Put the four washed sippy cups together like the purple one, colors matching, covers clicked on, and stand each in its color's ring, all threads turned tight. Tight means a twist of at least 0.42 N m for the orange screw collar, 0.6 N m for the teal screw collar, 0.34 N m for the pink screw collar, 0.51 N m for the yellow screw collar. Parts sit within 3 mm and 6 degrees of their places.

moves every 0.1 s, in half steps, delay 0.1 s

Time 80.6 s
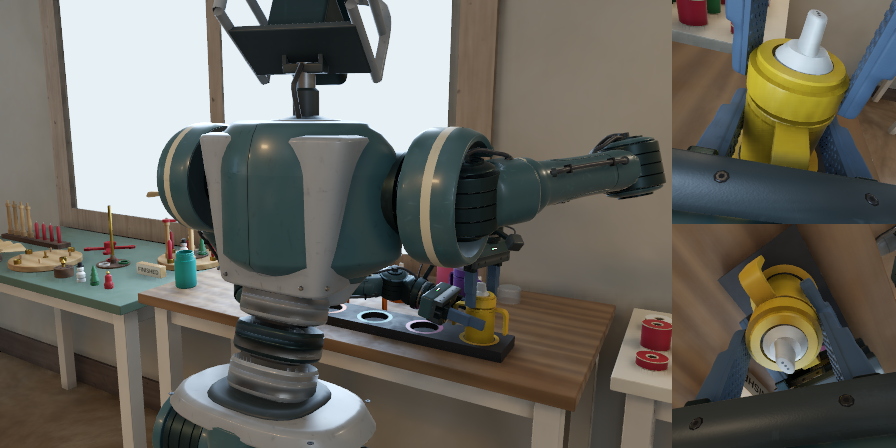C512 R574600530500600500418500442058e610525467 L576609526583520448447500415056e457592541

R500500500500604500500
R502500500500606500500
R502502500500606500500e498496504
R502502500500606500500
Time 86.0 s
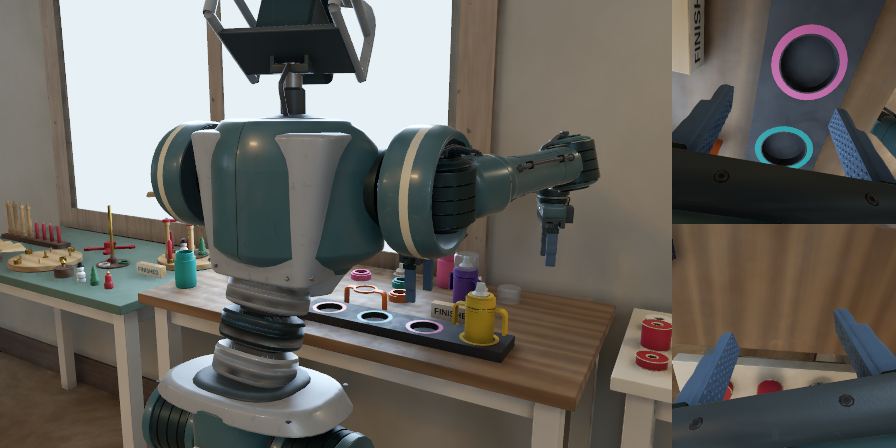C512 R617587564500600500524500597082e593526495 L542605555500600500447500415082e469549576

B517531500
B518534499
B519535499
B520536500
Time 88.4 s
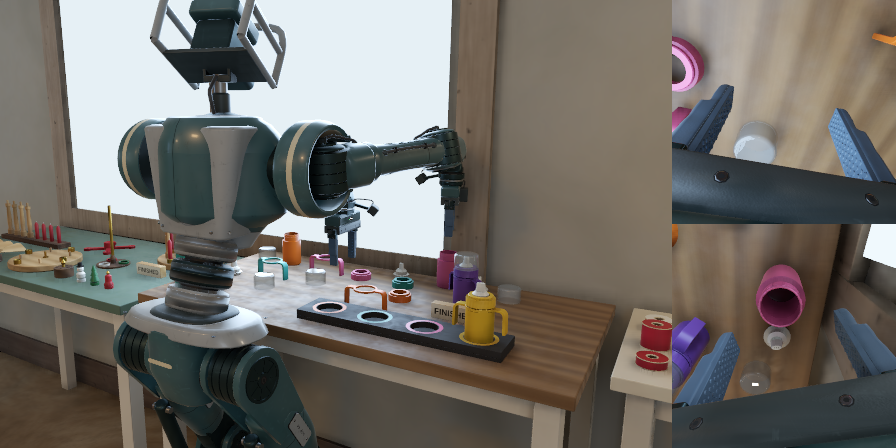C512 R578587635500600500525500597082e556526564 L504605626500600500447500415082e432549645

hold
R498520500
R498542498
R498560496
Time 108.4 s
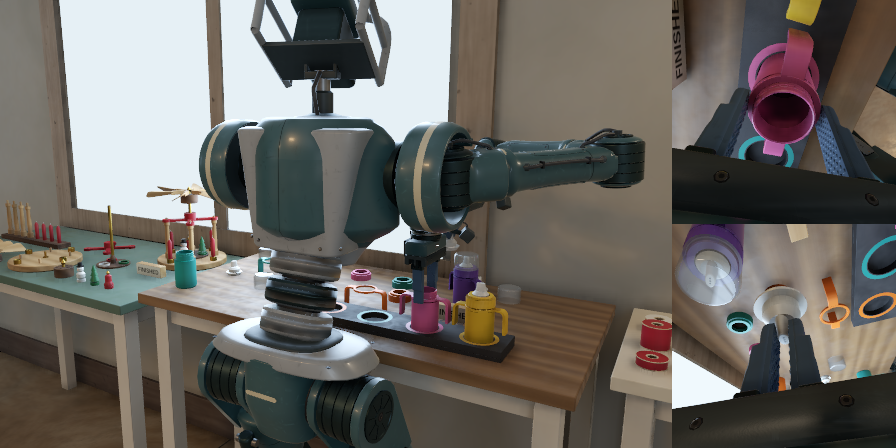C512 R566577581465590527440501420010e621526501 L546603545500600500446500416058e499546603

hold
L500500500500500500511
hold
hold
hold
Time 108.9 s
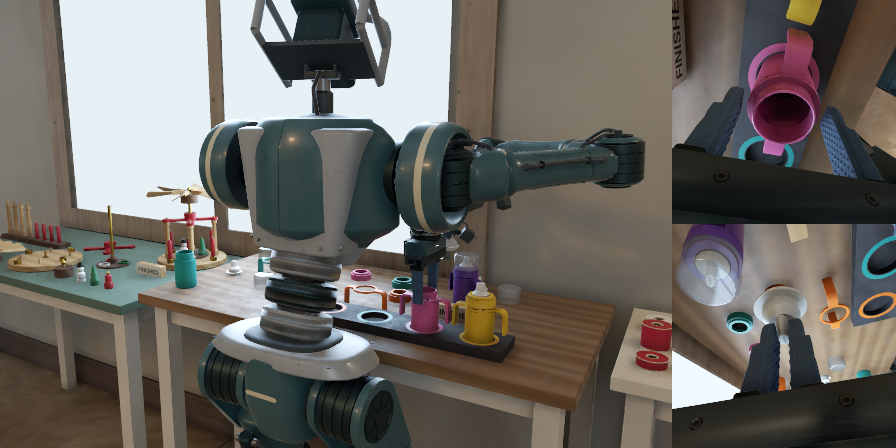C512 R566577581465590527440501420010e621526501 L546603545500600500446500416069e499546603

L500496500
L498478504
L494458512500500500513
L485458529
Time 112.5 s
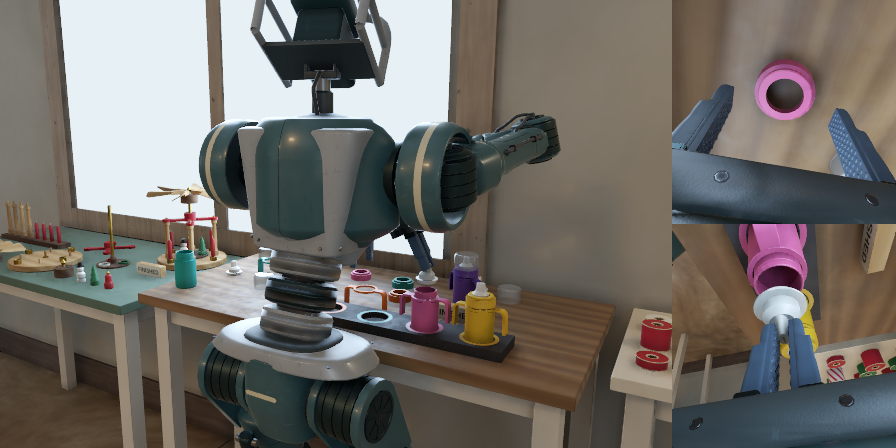C512 R549585544538589476553500585010e598518540 L518614654500600500446500416082e451545623

hold
R500502502 L500504500
R500512504 L500520500
R498522506502500502500 L500536500
R498522504 L498544500
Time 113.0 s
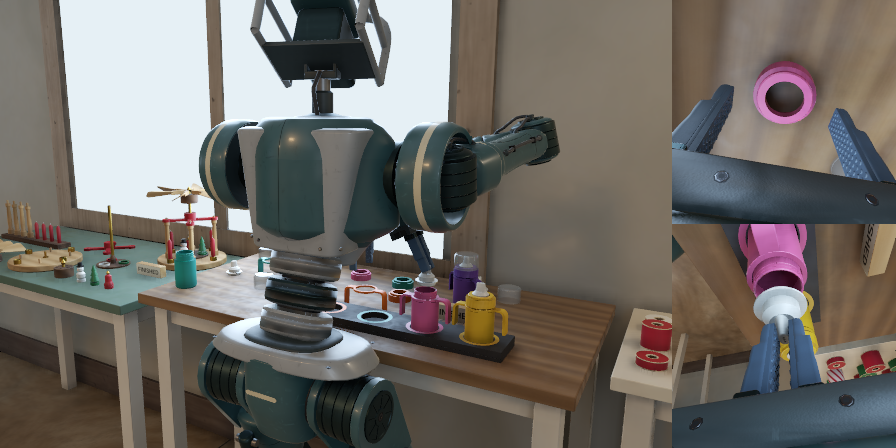C512 R548588545537590477553500585010e598520540 L518619654500600500446500416082e452547622

R500520502 L500542500
R500518500 L500526500
R500514500 L500508500
hold
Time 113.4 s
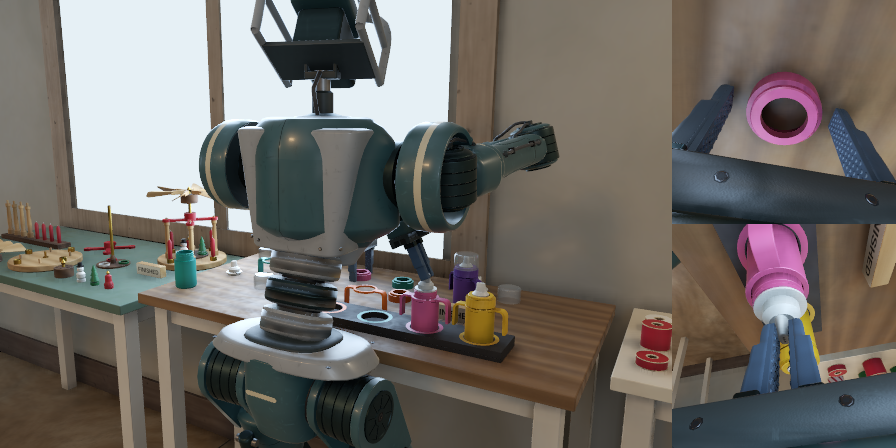C512 R549592545537590477553500585010e598522541 L518624654500600500446500416082e453549621

hold
L500500500500500500470
hold
hold
hold
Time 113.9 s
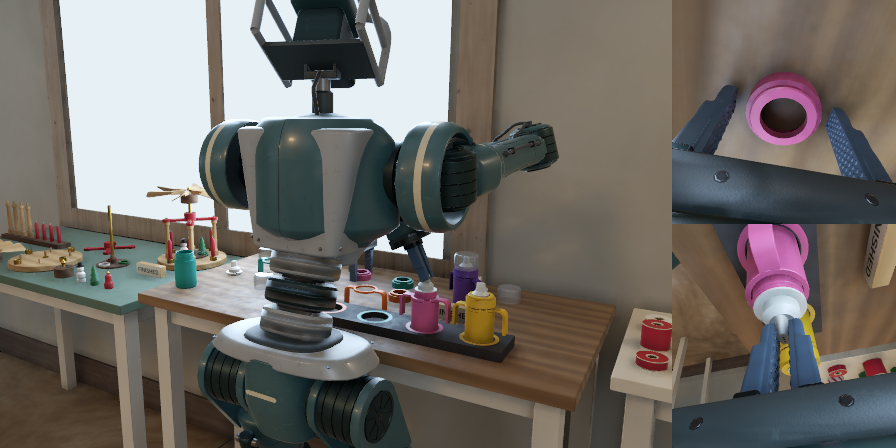C512 R548592545537590477553500585010e598522541 L518624654500600500446500416068e453549622

hold
hold
hold
L500500500500500500492
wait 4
R500502500500500500514
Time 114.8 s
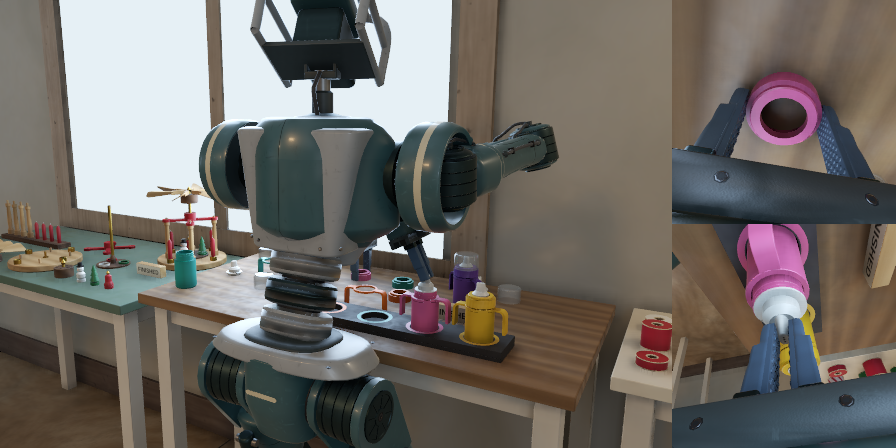C512 R548592545537590477553500585010e598522541 L518624654500600500446500416058e453549622

hold
hold
hold
R500488500 L500488500
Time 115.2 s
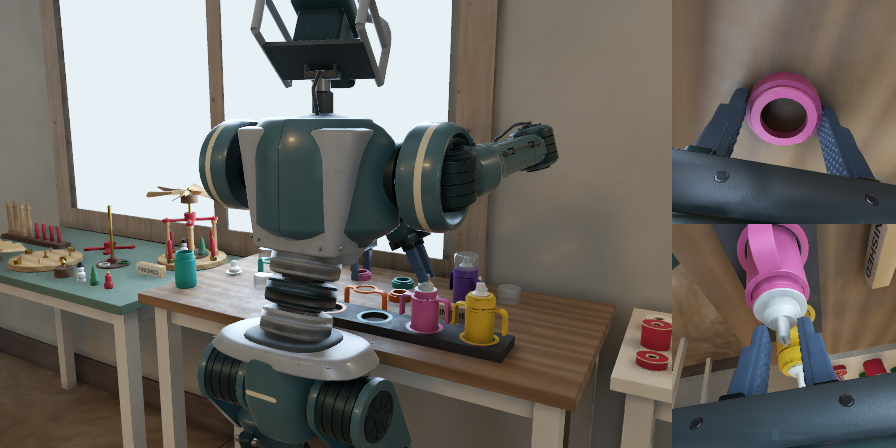C512 R548592545537590477553500585024e598523541 L518624654500600500446500416058e453549622

R504466500500502500500 L500468496
R520462509504512504500 L505446478
R543478522510526512500 L514432449
R569502537515540519500 L523434419
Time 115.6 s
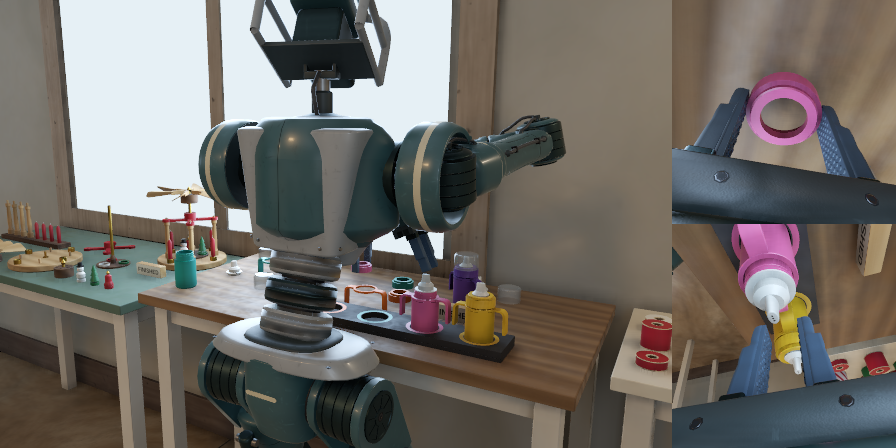C512 R551586547533591477558499581024e600520538 L518616650500600500446500416058e451546622

R586520547519548521500e574516395 L528448403
R596532554523554521500e564522390 L528458393
R598536556527556519500e548528400 L528466389498500500500
R594540552527552515500e531530419 L531470387
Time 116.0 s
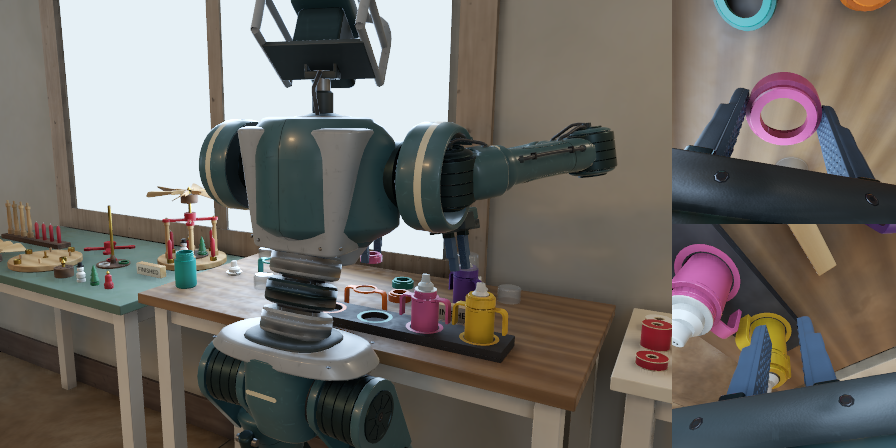C512 R571591557510598483584500554024e615523516 L524604629500600501446501416058e449542623

R582544547526546511500 L531472385
R561548536520534507500 L531474387
R539550524514522505500 L531472387
R520538513508510502500 L528472389498500500500
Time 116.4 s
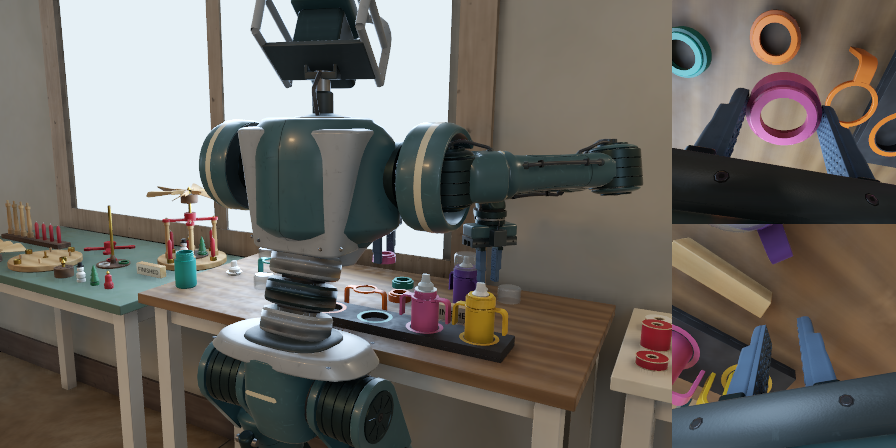C512 R588602566500600499597501524024e621531501 L531597601500600501446501416058e460540622

R506516504502504500500 L528472389
R500504502 L529472387
L531472387
L530472389
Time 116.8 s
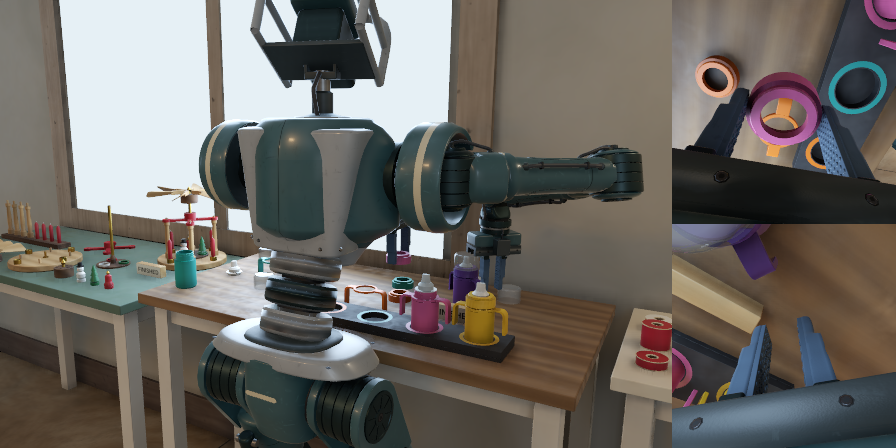C512 R589605567500600500598500522024e621532501 L538591576500600500446500416058e476539618

L530472389
L528478389
L528486393
L523502413498500500500
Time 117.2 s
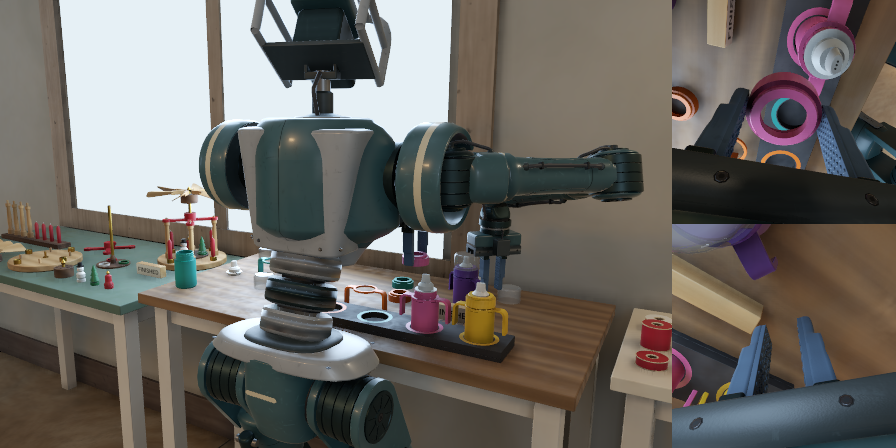C512 R589605567500600500598500522024e621532501 L544586552500600501446501416058e495536608

L514526451
L505530480
L502516494
L500504500
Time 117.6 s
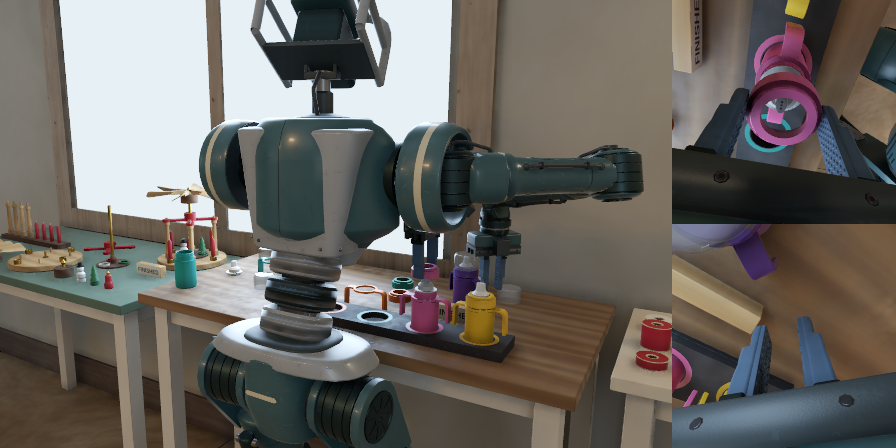C512 R589605567500600500598500522024e621532501 L546590545500600500446500416058e500539604

hold
hold
hold
L502514500
L502528502
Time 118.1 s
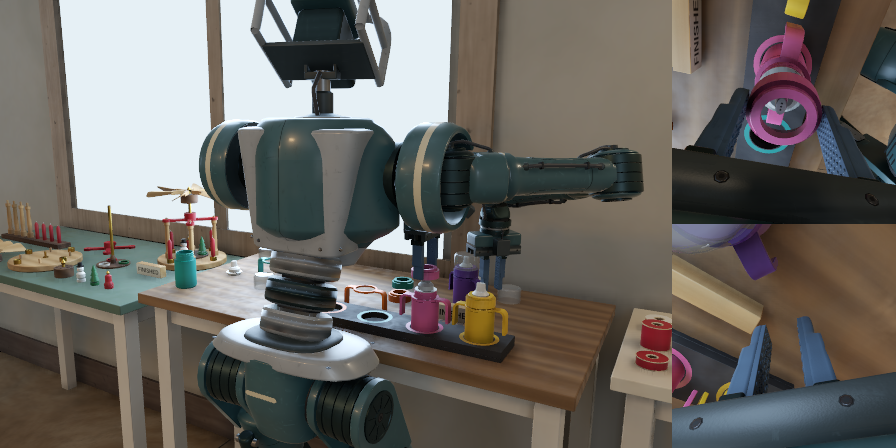C512 R589604567500600500598500522024e621532501 L546591545500600500446500416058e499539604

L502528502
L502524500
L500520500
L500516500
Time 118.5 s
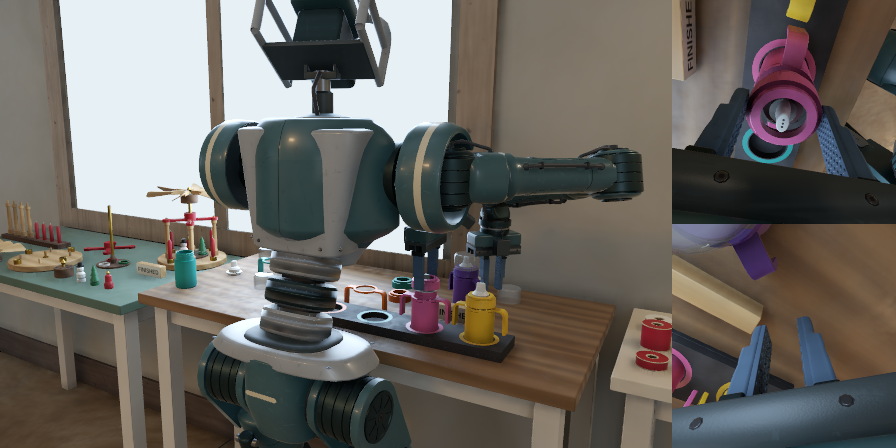C512 R589605567500600500598500522024e621532501 L546597545500600500446500416058e499542604

L500510500
L500508500
hold
hold
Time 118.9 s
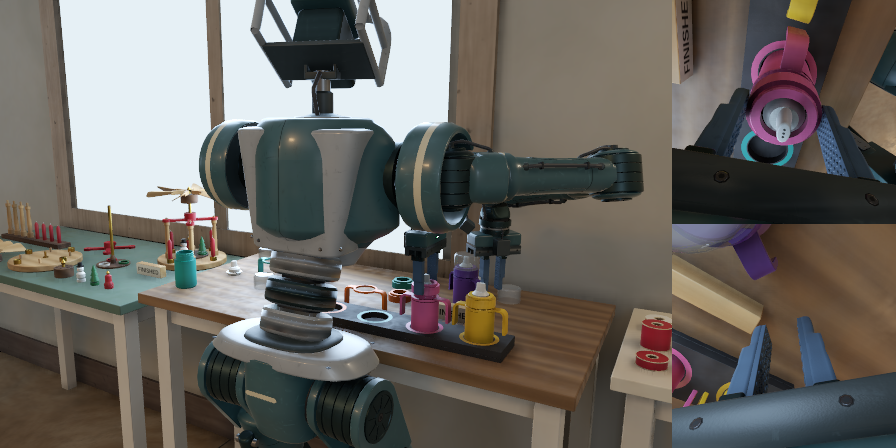C512 R589604567500600500598500522024e621532501 L546598545500600500446500416058e499543604

R500500500 L500502500500500500512
hold
hold
hold
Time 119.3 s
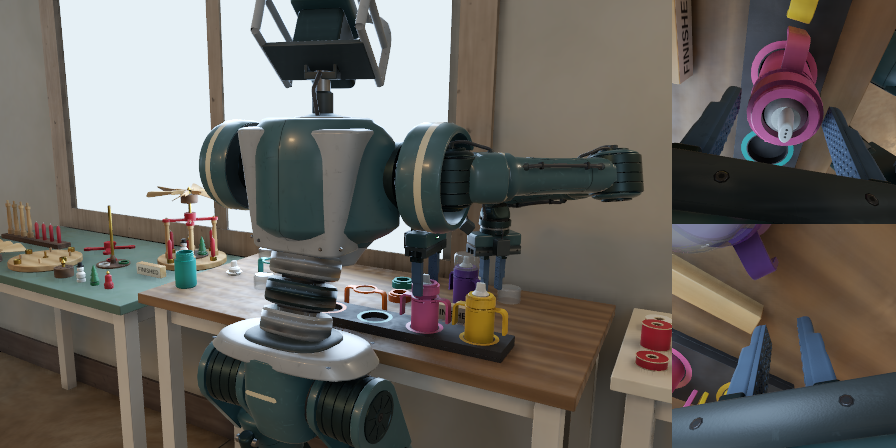C512 R589604567500600500598500522024e621532501 L546599545500600500446500416070e499543604

L500496500
L500478500
R498496498 L498460500498500496500
R492480496500496500500 L492466504489500482500
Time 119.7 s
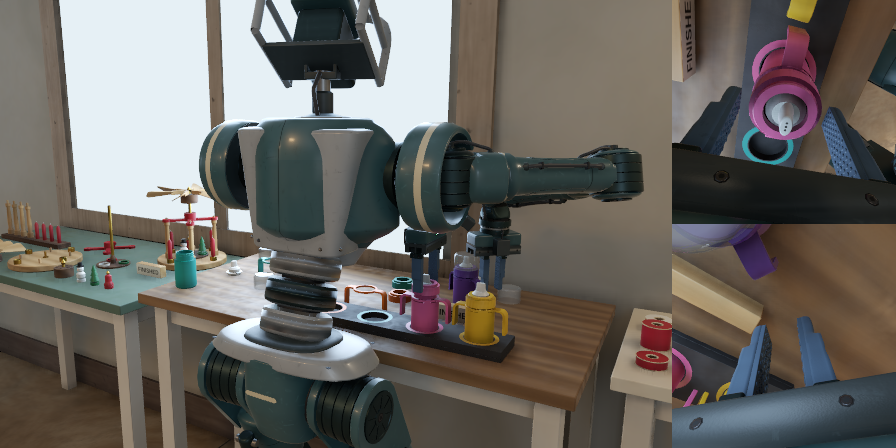C512 R589604566500600500598500522024e621532501 L546594545501600499446500416070e499541604

R482462491500490500540 L486484509479500467500
R461452480500480500540 L479502513470500453500
R441450468500470500540 L475512515464500443512
R424452459500462498539 L471516517460500436500
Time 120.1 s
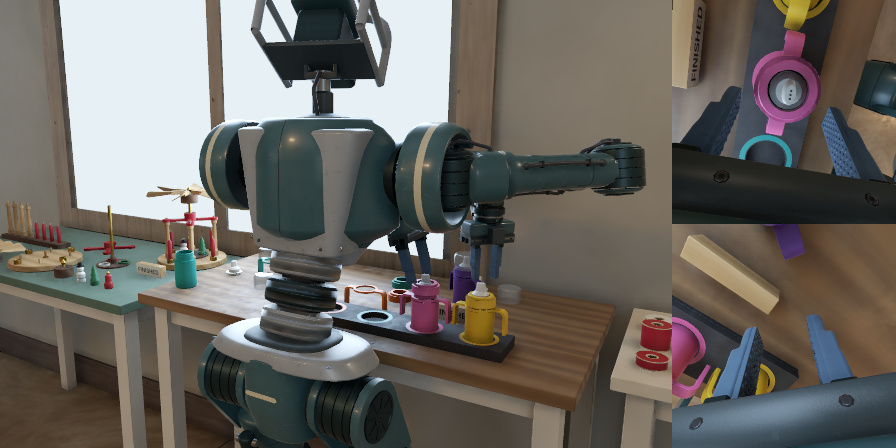C512 R581595562500600501593500536048e621528500 L542594548534591479447500415075e475550617

R412458452500456500500e495474518 L469518517459500434500e291582514
R410464450498454500500 L467518519459500434500e293564482
R414468453498454500500 L467514519462502436500e314546459
R431476463500464500500 L473512515470500449500e375516465
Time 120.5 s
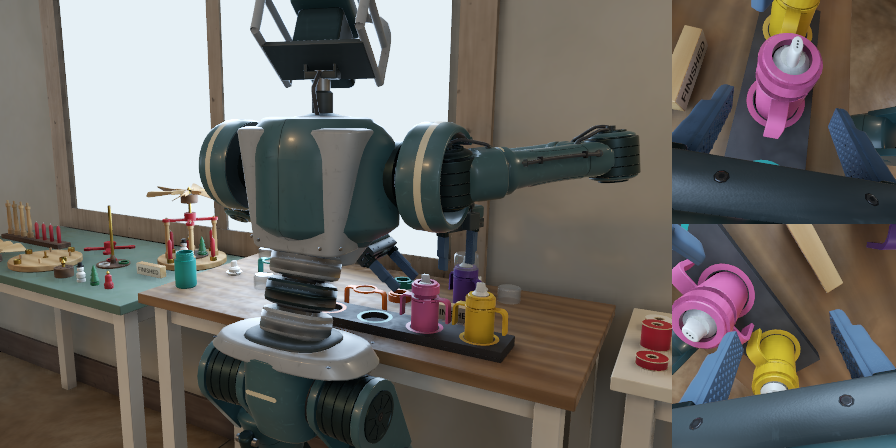C512 R561586552500600500576499566078e619523506 L535597551571554455446500416082e432565614

R451488472500474500500 L482508511477498463500
R463494479498480502500 L490506510483500471500
R465496483498482502500 L496508508485500475500
R467506483500484500500 L512524498487498479500
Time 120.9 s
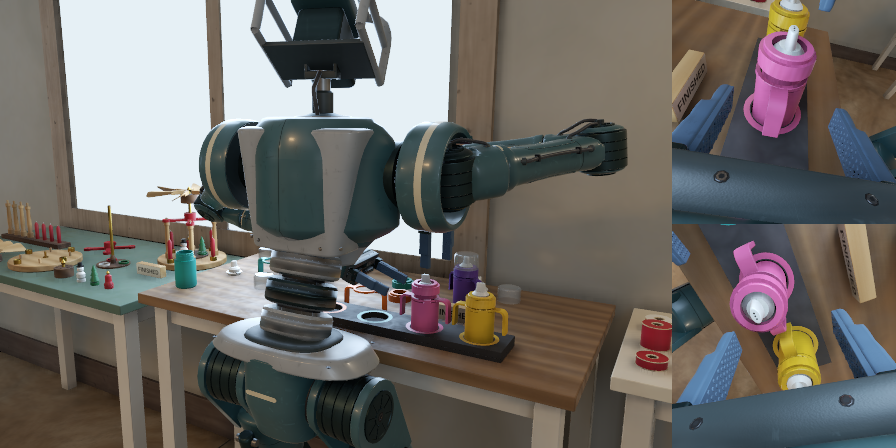C512 R552584547500600500563500578078e617521512 L532599553581529449447500415082e425558615

R473514485500486500500 L531536485491500484500
R484510491 L535536477
R496504498 L531530479
L516516489
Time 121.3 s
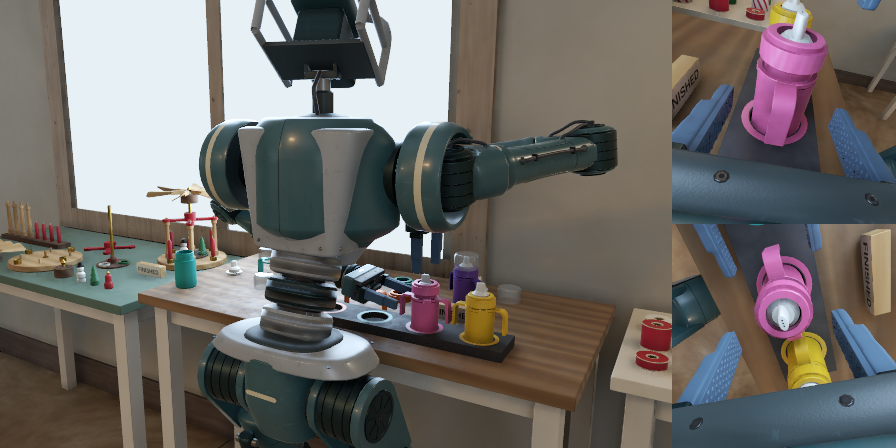C512 R548586545500600500558500581078e616522516 L539607549583521448447500415082e435565615

hold
L500500502
hold
R500506500 L504500498
R500526500 L514502491
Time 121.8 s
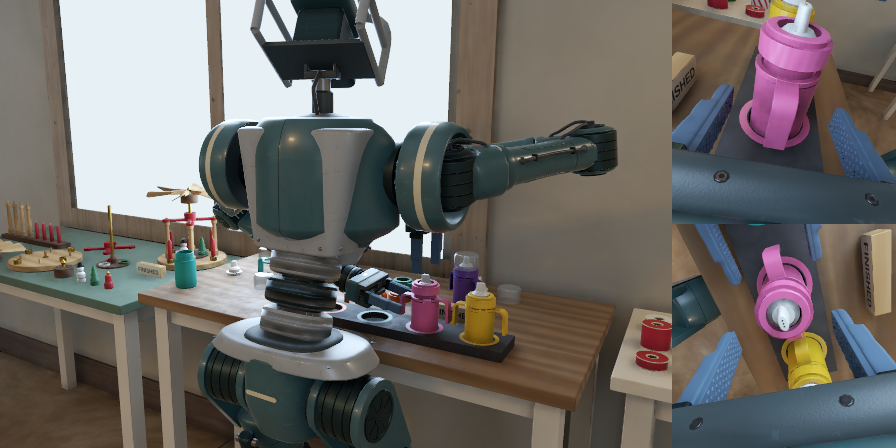C512 R548586545500600500558500581078e616522515 L539607548583521448447500415082e435567614

R500544502 L527504485
R500552502 L535506479
R498548500 L537506477
R498528500 L535506479
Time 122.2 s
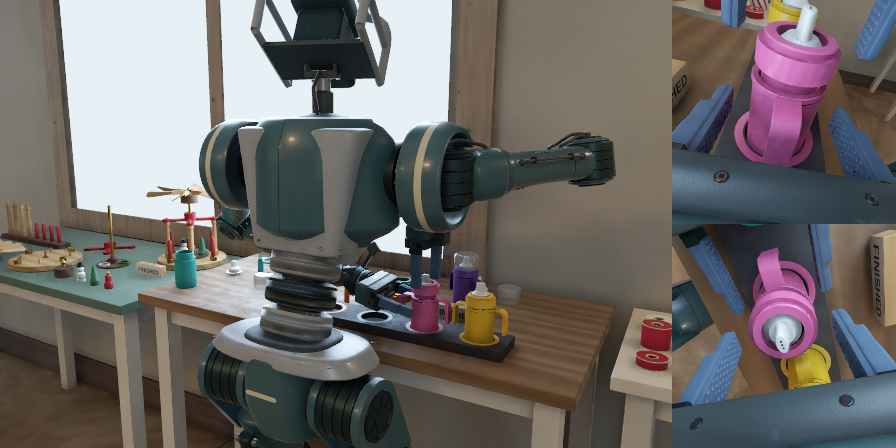C512 R548597545500600500558500581078e615529517 L546609544583521448447500415082e439576609

R500508500 L529506483
L516504491
hold
R500500500
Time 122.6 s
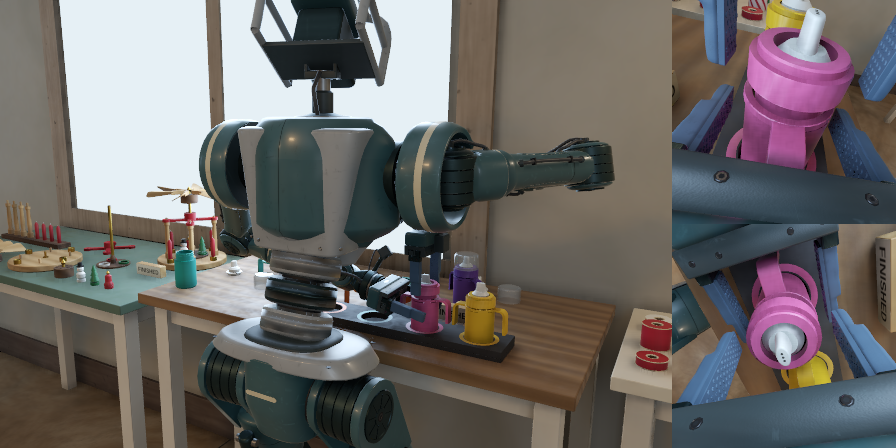C512 R548598545500600500558500581078e615530517 L550609542583521448447500415082e441581605

R500500500500498500474 L500500500498500500468
hold
hold
hold
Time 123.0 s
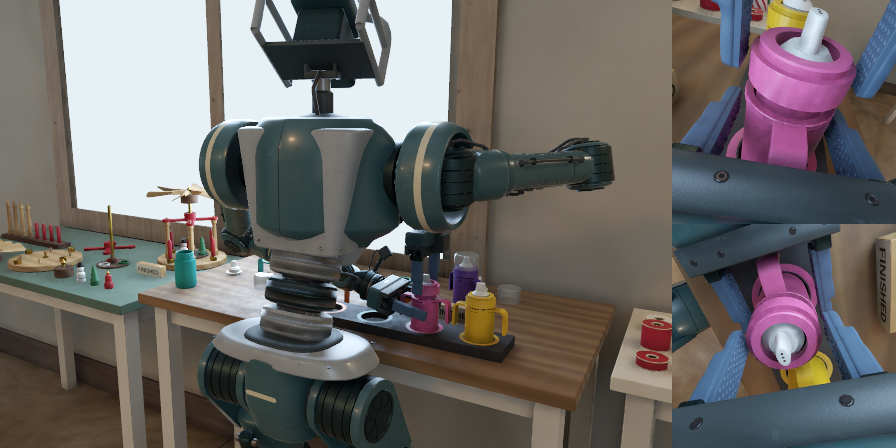C512 R548598545500600500557500582059e615530517 L550609542583521448447500415061e441580606

hold
hold
R500500500500500500492
hold
L500498500500500500490
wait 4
R500502500500526500500
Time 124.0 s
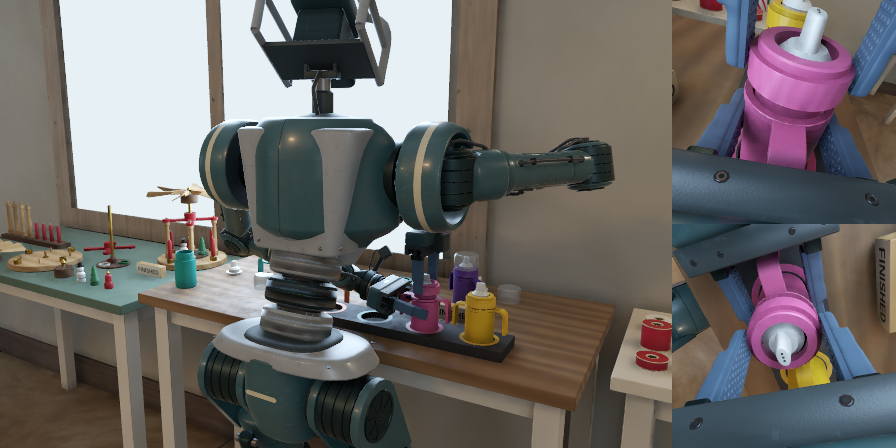C512 R548598545500600500557500582058e615529517 L550609542583521448447500415056e441580606

R500502500500554500500e500502500
R500502500500582500500
R500502500500606500500
R500502500500614502500e502510496
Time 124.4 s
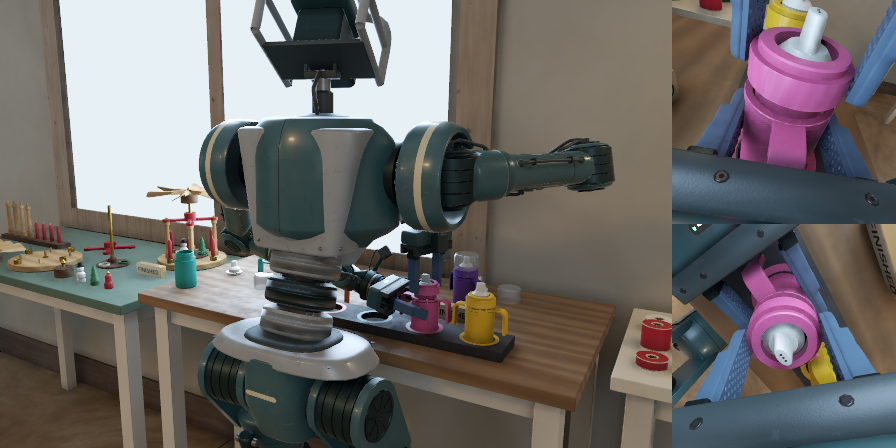C512 R548598545500600500589499546058e616531517 L550609542583521448447500415056e441580606

R500502500500616502500
R498502500500616500500
R498502500500618500500
R498502500500616502500
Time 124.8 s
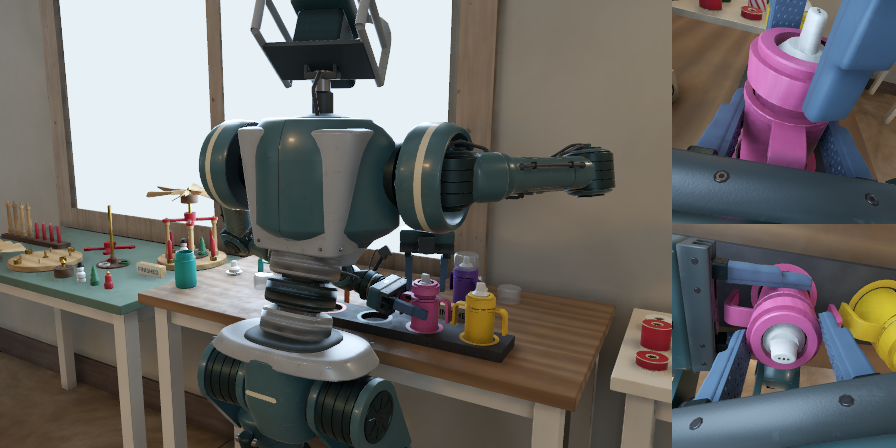C512 R548598545501600500592499461058e616534517 L550609542583521448447500415056e441580606

R500502500500616502500e500508496
R498502500500618502500
R498502500500618502500
R498502502500616502500
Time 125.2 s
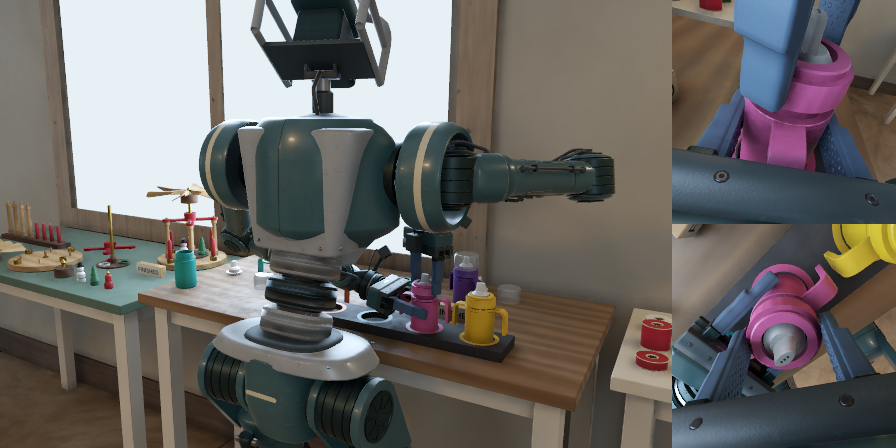C512 R548598545500600500538500407058e616535516 L550609542583521448447499415056e441580606

R498502502500616502500
R498502502500618500500
R498502502500616500500e502510498
R498502502502616502500
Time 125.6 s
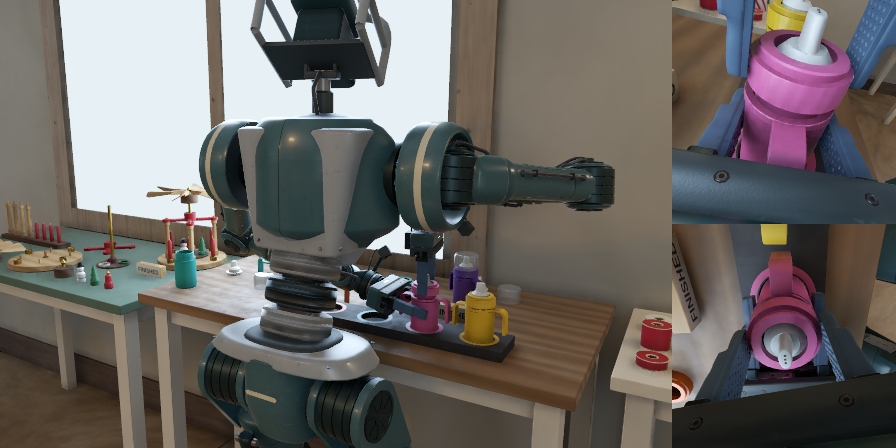C512 R548598545500600499443500418058e616539515 L550609542583520448447499415056e441580606

R498502502502616500500
R498502502500618500500
R498502502500618502500
R500502502502618502500e500510494
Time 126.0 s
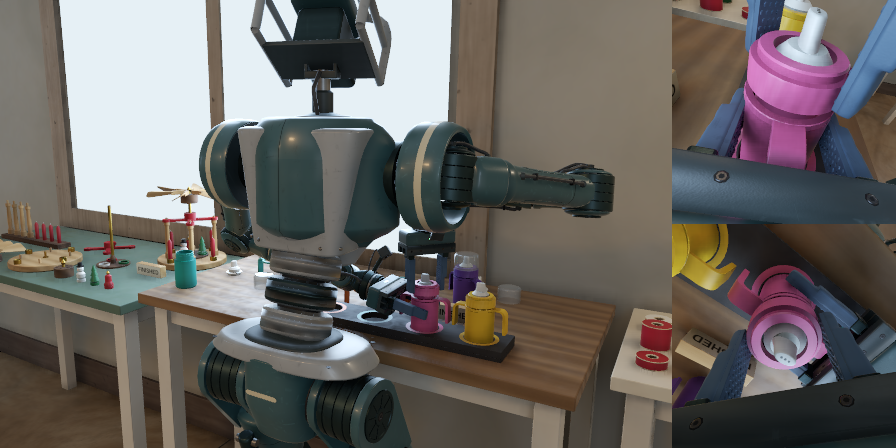C512 R548598545500600499400500492058e616543514 L550609542583520448447499415056e441580606

R498502502502616500500 L500500498
R498500502500616500500
R500500502500618502500
R500502502500616502500
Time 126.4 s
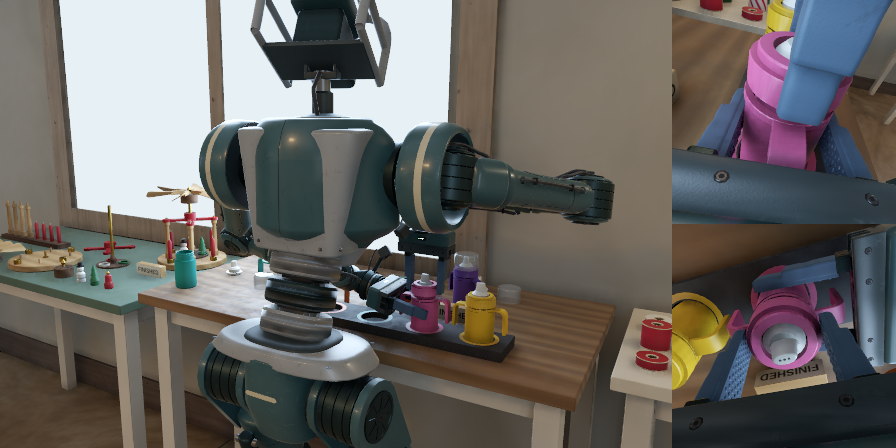C512 R548598545500600500431500572058e615547514 L550609542583521448447499415056e441580606

R500502502500612500500
R500502502500592500500e498510498
R500500502500568500510
R500500502500536500500
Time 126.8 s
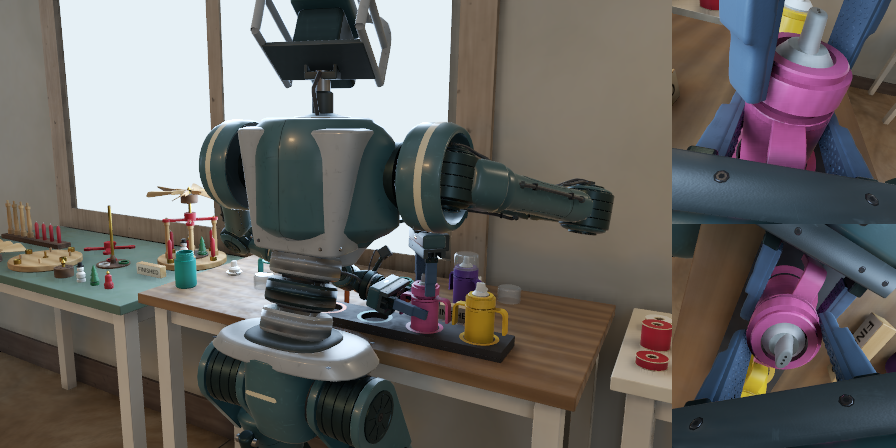C512 R548599545500600500499500600059e615549513 L550609542583521448447499415056e441580606

hold
hold
R500500500500496500500
R500500498500476500500
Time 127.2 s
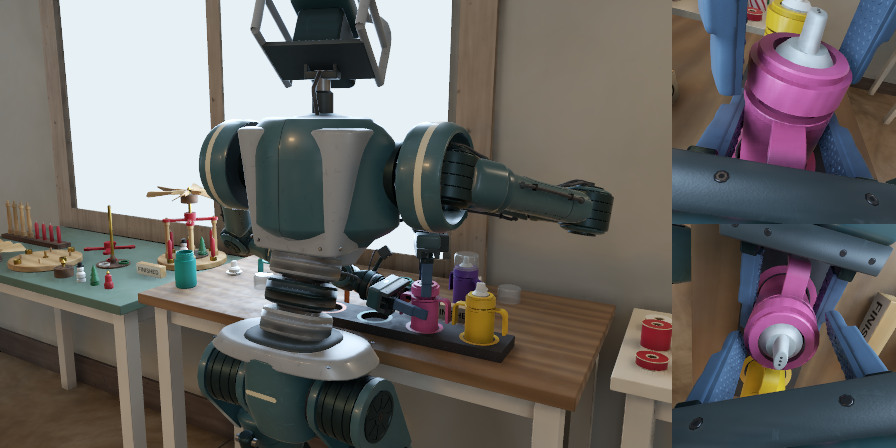C512 R548599546500600500509500600068e615550513 L550609542583521448447500415056e441580606

R500500498502448500500
R500500500502418500500
R500500500500396500500
R500500500500384500500e504480502
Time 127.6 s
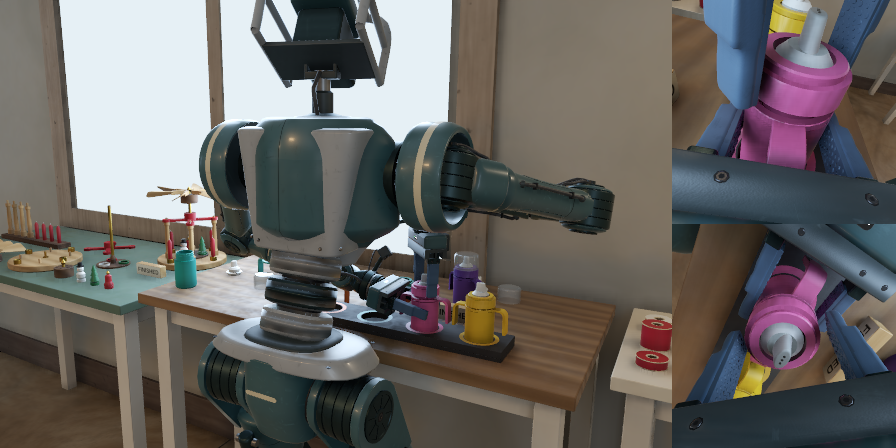C512 R548599545500600500463500593068e615548513 L550609542583521448447500415056e441580606

R500500500500382500500
R500500500500384498500
R500500500500382500500
R500500500500382500500e504480502
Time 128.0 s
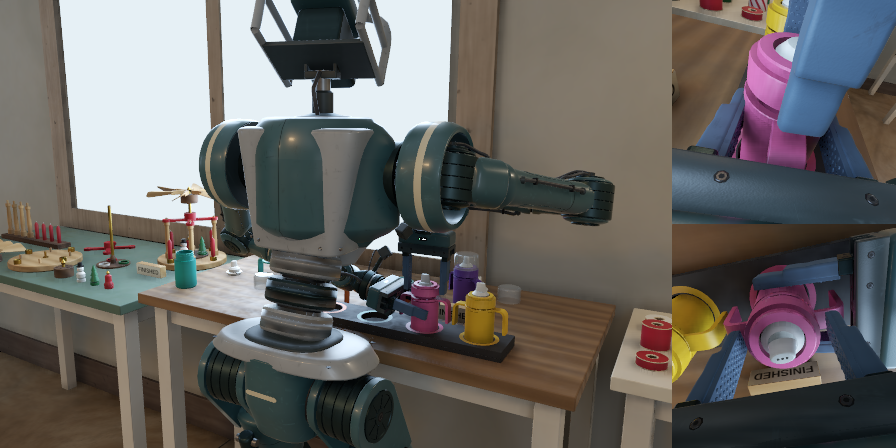C512 R548599545500600500404500530068e615544514 L550609542583521448447500415056e441580606

R502500500502382500500
R500500500502382500500
R500500500500382500500
R500500500500382500500e500482504
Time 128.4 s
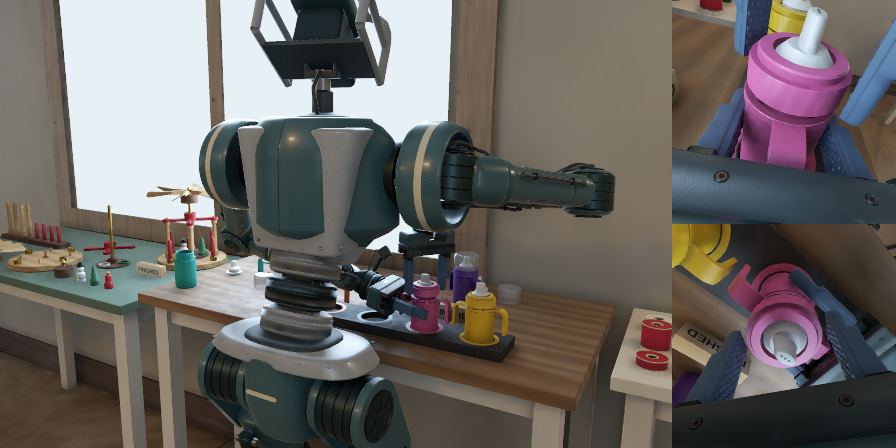C512 R548599545500600500417500444068e616541515 L550609542583521448447499415056e441580606

R500500500500384500500
R500500500500384500500
R500500500500382500500
R500500500502382500500e498482504
